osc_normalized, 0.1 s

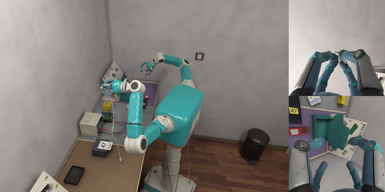R 483 -315 390, 66 12 -74, 73 -33 60, 69, tips 0 -42 123, 41 0 123, 0 41 123, -41 0 123. L 344 414 672, 97 12 -22, -6 -73 -68, 7, tips 0 16 122, 6 0 118, 0 -4 117, -18 0 122. Base. Camera -324 1164 1319, 38 -71 -59, -87 -49 2

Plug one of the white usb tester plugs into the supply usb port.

[0.000, 0.000, 0.000, 0.000, 0.000, 0.000, -0.11, 0.000, 0.000, 0.000, 0.000, 0.000, 0.000, 0.000, 0.000, 0.000, 0.000, 0.000, 0.000, -0.001, 0.000, 0.009, 0.000, 0.000, 0.000, 1.00, 0.000, 0.000, 0.000, 0.000, 0.000, 0.000, 0.000, 0.000, 0.000, 0.000, 0.000, 0.000, 0.000, 0.000, 0.000]
